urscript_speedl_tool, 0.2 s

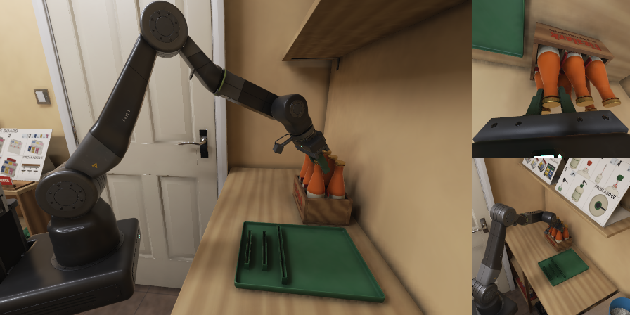R 271 232 642, 55 82 15, -25 -1 97, 30. Base. Camera 414, 0 29 96, 100 1 0

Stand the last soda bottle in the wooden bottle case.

speedl(in_tool([0.017, 0.000, 0.018, 0.00, 0.00, 0.00]), a=5)
rq_move(255)
set_base([0.000, 0.000, 0.00])
